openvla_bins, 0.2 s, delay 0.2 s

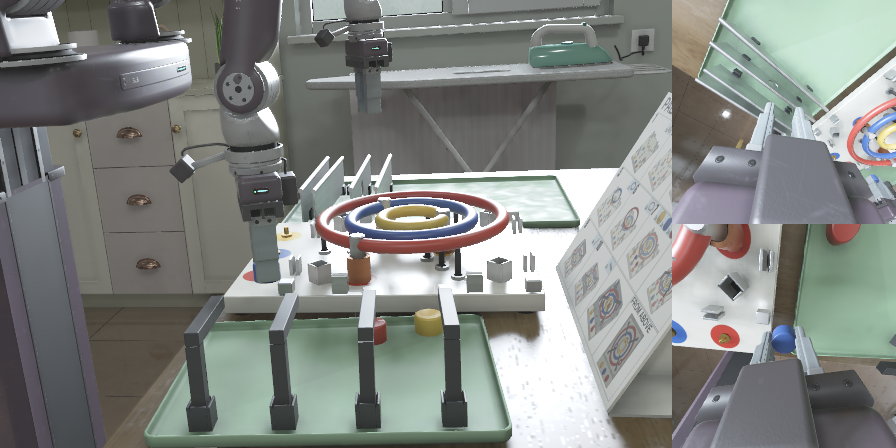R -87 53 930, 7 96 27, 18 25 -95, 32. L 62 -221 1397, 7 96 28, 34 24 -91, 28. Base. Camera 383, -7 -96 -28

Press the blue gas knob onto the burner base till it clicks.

126 115 163 126 104 122 61 128 128 128 128 128 128 76 128 128 128
